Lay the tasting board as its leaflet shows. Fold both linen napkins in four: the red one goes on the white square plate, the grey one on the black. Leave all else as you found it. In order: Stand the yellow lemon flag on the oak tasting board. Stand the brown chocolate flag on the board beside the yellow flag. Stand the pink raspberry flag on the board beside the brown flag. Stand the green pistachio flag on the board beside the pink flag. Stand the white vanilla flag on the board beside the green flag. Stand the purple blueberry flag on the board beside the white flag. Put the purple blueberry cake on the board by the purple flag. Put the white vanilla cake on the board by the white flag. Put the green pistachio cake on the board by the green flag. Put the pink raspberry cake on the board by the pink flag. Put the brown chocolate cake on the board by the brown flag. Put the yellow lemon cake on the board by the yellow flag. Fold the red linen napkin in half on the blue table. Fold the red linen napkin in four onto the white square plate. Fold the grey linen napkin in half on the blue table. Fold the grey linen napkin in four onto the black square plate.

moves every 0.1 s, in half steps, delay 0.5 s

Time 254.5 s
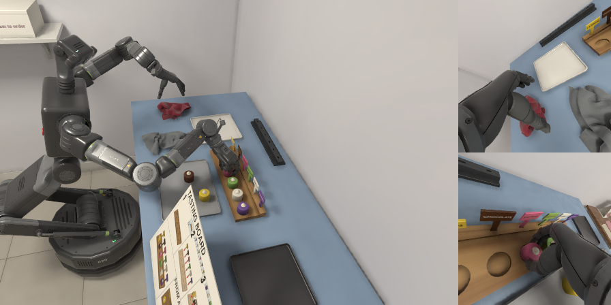C541 R514728481500600500588500452035t514521625i524572625m506571625r490541561l479540555e437704441 L442689566500600500408500460096t515512623i521394624m504394625r487393622l472396602e378658622

Rt500498500i500502500m500503500
Rt500497500i500503500m500503500
Rt500494500i500506500m500505500r500500501l500500501
Rt501493500i500506500m500507500r500500502l500500502
Ri500505500
Rr500500502l500500502
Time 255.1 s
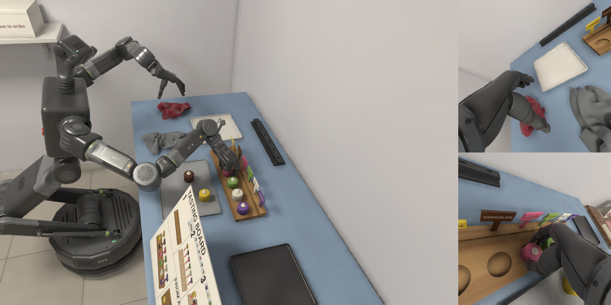C541 R514728481500600500588500452038t514520625i524573625m506573625r490541561l479540555e437704441 L442689566500600500408500460096t515512623i521394624m504394625r487393622l472396602e378658622

Rr500500502
Rr500500502
R498494500r500500502l501500501
R496478501
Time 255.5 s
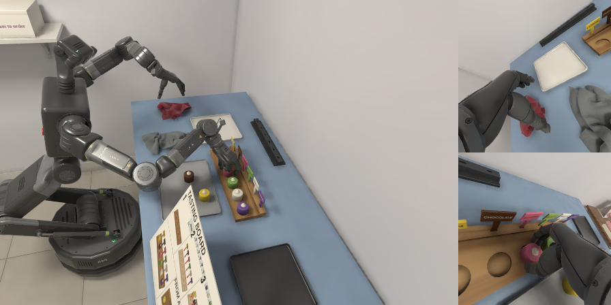C541 R514728481500600500588500452051t514514625i524579625m506580625r490541562l478540557e437704441 L442689566500600500408500460096t515512623i521394624m504394625r487393622l472396602e378658622

R494458501r500499501l501499501
R494446501e507474505
R496448501e507474505
R496466499
hold
R498496502
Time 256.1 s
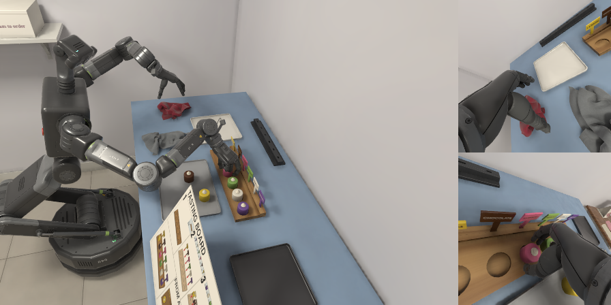C541 R514727481500600500588500452054t515512625i524581625m506581625r490541565l479540559e437703441 L442689566500600500408500460096t515512623i521394624m504394625r487393622l472396602e378658622

hold
R494496501t500498500i500502501m500502501
R477496497500496500500
R459498493500494500500t500499500m500502500
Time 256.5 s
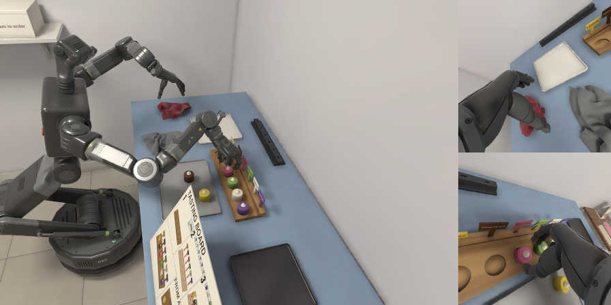C541 R513718481500600500588500452054t515512625i524581625m506581625r490540566l479539559e438699442 L442689566500600500408500460096t515512623i521394624m504394625r487393622l472396602e379658622

R442498487500492500500
R430498487500492500500
R421498484500490502500
R419498484500488502500
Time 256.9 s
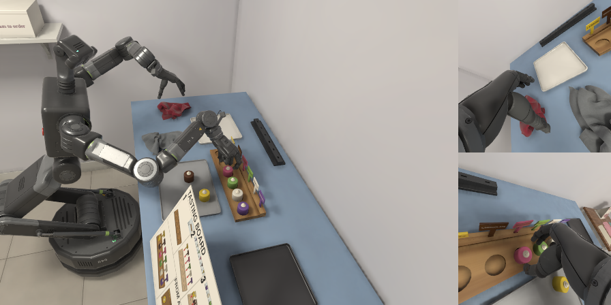C541 R513718481500600500588500452055t515511625i524582625m506582625r490540566l479539559e438699442 L442689566500600500408500460096t515512623i521394624m504394625r487393622l472396602e379658622

R415498485500488502500
R415498485500490500500e458488443
R421500484500490500500
R426500485500490502500
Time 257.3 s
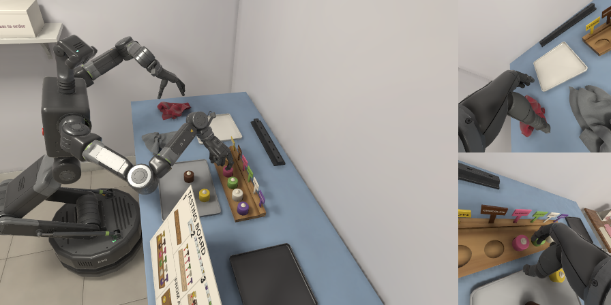C541 R503718479501600500590499457058t515510625i524583626m506584625r490540566l479539559e434700433 L442689566500600500408500460096t515512623i521394624m504394625r487393622l472396602e379658622

R436500488500492502500
R448498491500494502500
R469496496500496502500
hold
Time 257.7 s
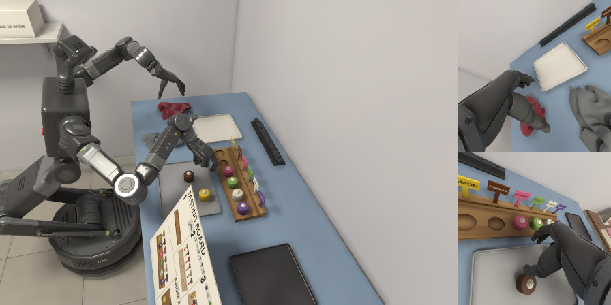C541 R486718476501600500593499464058t515510625i524583626m506584625r490540566l479539559e426700421 L442689566500600500408500460096t515512623i521394624m504394625r487393622l472396602e378658622

R496498501
R498498500
R498500500
R498516498
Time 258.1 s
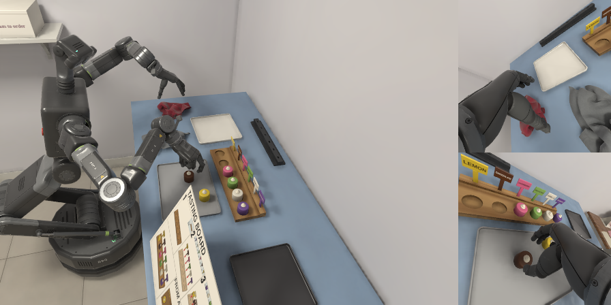C541 R473719473501600500595499470058t515510625i524583626m506584625r490540566l479539559e418697413 L442689566500600500408500460096t515512623i521394624m504394625r487393622l472396602e378658622

R498532498
R498532498t500505500i499498500m500498500r500500499l500500499
R498524500t500501499i500499499m500499500r501500500l500500501
R498522500t500504500i500498500m500498500r500500499l500500499
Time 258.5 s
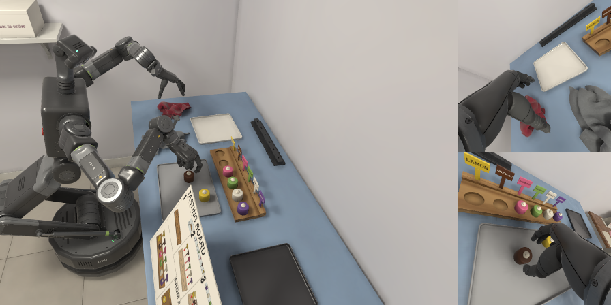C541 R472719473500600500596500471058t515510625i524583626m506584625r490540566l479539559e417697412 L442689566500600500408500460096t515512623i521394624m504394625r487393622l472396602e379658622

R498524500t500498500i500501500m501500500r500500501l500500501
R498522500
R498518500
R498510502
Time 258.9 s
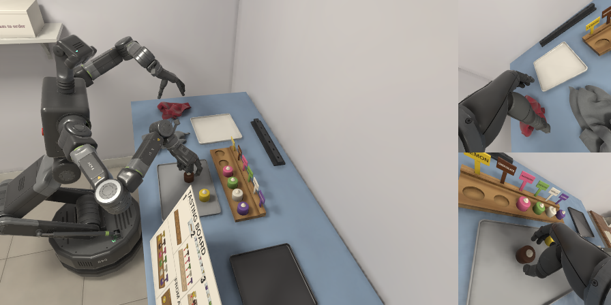C541 R472724472500600500596500471056t515511625i524583626m506583625r490540566l479539559e416697411 L442689566500600500408500460096t515512623i521394624m504394625r487393622l472396602e379658622

Rm499500500
hold
Rt500503500i500498500m500497500
Rt500509500i500492500m500492500
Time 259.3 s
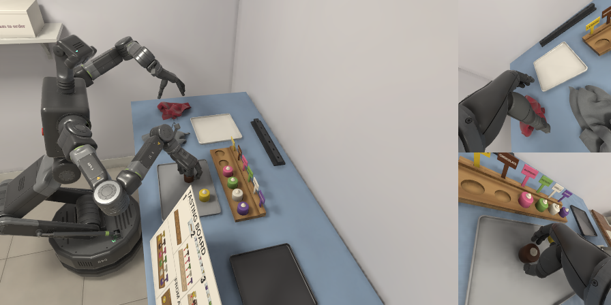C541 R472729472500600500596500471055t515512624i524582626m507582625r490540566l478539560e414698410 L442689566500600500408500460096t515512623i521394624m504394625r487393622l472396602e378658622

Rt500502500i500499500m500499500
R496498501t500505500i500498500m500498500r500500498l501500498
Ri500495500m500496500r500500499l501500500
Rt500504500
Rt500503500i500495500m500495500r500500501
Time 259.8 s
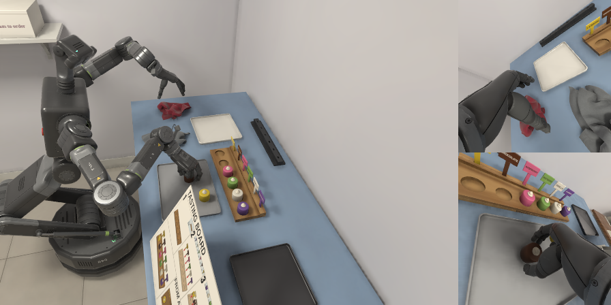C541 R472731472500600500596500471055t515512624i524582626m506582625r490540566l478539560e414698410 L442689566500600500408500460096t515512623i521394624m504394625r487393622l472396602e378658622

Rt500504499i500498499m500499499r500501500l500500499
Rt500505499r500501498l500500498
Rt500506499i500498499m500498499r500500497l500500497
Rt500504500i500497500r500500497
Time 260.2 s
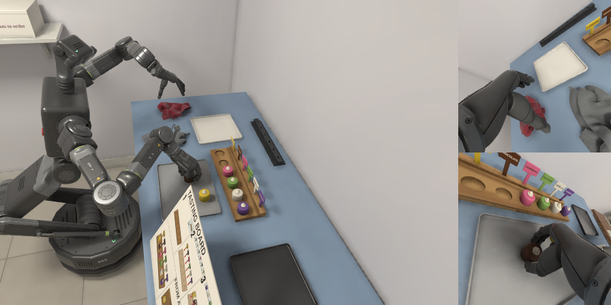C541 R472731472500600500596500471043t515518625i524577626m506577625r490540565l479539559e414698409 L442689566500600500408500460096t515512623i521394624m504394625r487393622l472396602e378658622

Rr500500497l500501498
Rm500498500l500501498
hold
hold
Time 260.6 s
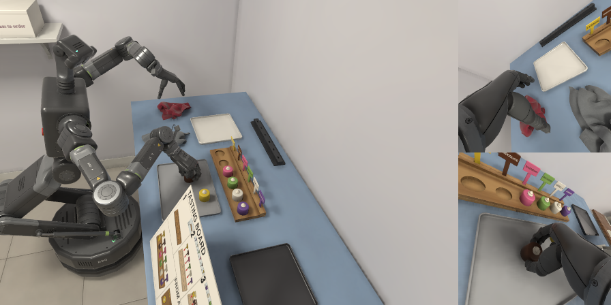C541 R472731472500600500596500471038t515521624i524574625m506574625r490541564l479539558e414698409 L442689566500600500408500460096t515512623i521394624m504394625r487393622l472396602e378658622

R498484500t501505499i499497500m500498500r500501499
R498472500
R498462502
R498458502
R498452500
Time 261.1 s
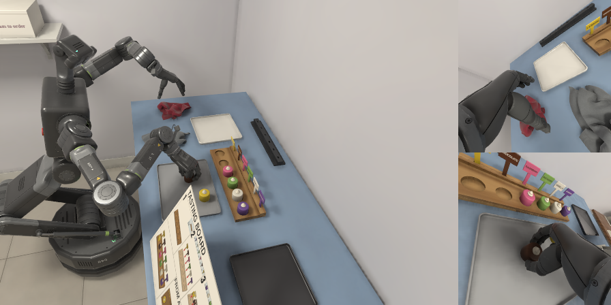C541 R472731472500600500596500471037t515521625i524573625m506573625r490541561l479540555e414698409 L442689566500600500408500460096t515512623i521394624m504394625r487393622l472396602e378658622

R498454500
R496460501
R496466502t500503500r500500501
R498478502
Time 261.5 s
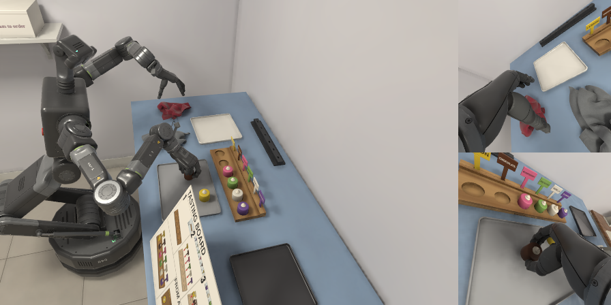C541 R472726472500600500596500471036t515522624i523572626m506573625r490541560l479540555e415698410 L442689566500600500408500460096t515512623i521394624m504394625r487393622l472396602e378658622

R498490500l500500501
Rt500502500i500499500m500499500
Rr500499501
R501498504t500501500r500499502l501500501
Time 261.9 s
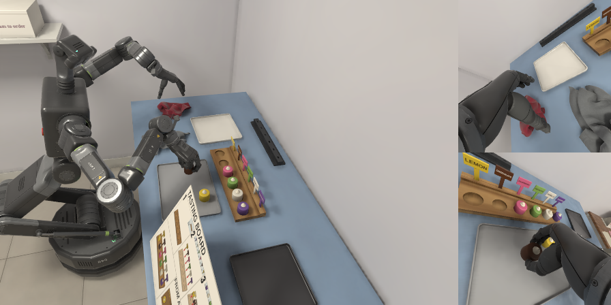C541 R472717472500600500596500471035t515522624i523572626m506573625r490541560l479540555e417697412 L442689566500600500408500460096t515512623i521394624m504394625r487393622l472396602e378658622

R514498512500502500500
R531496524500504500500l500499501
R545496535500508500500m500500499l500499501e545512549
R554494541500510498500r499500501e550510560
R560494547500510498500l500500501e551508566
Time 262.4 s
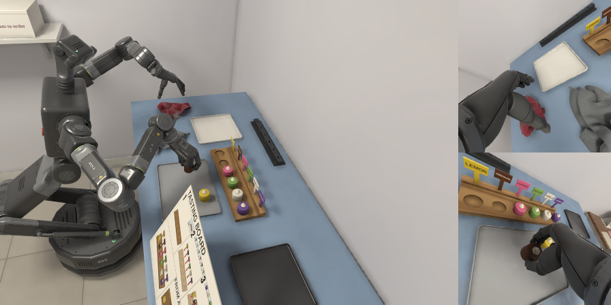C541 R472716472500600500596500471036t515521625i523572626m506572625r490541562l478540556e418697413 L442689566500600500408500460096t515512623i521394624m504394625r487393622l472396602e378658622

R563494548500510498500r500500501
R565494550500512498500
R565494550500512498500i500499499
R563496548500510498500
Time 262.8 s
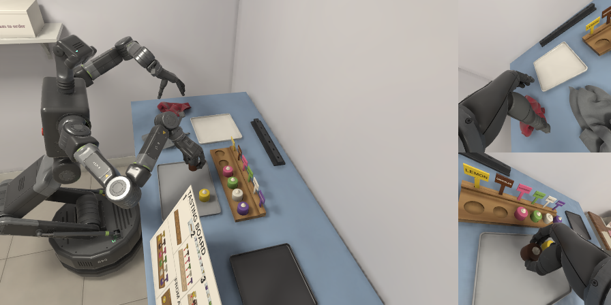C541 R478716476499600500595501468036t515521625i523572626m506572625r491540563l479539557e424699419 L442689566500600500408500460096t515512623i521394624m504394625r487393622l472396602e379658622

R558496543500510498500m500500501
R549496536500508498500t500503499m500499501
R540498529500506498500t500505499i500498500m500498500r500500499l501500499
R525508519500504498500i500497500r500501498l501501498
